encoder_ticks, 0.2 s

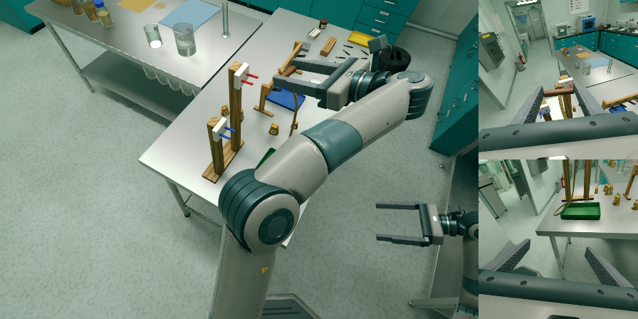R joints 10 48 20 124 -70 89 -18, 457 -296 140, 24 86 -46, 88 -39 -28, 128. L joints 143 -5 -115 66 -101 105 93, 698 67 581, 65 68 -34, 72 -69 -1, 69. Torso joints 607. Base. Camera 209 207 1007, 51 -3 -86, -4 -100 1
2160,2592,2278,3457,1256,3056,1846,128,3673,1992,735,2794,897,3240,3105,69,607,0,0,2048

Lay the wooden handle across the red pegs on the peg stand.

2160,2591,2278,3456,1256,3056,1846,128,3596,1933,686,2719,871,3257,3149,59,607,0,0,2048
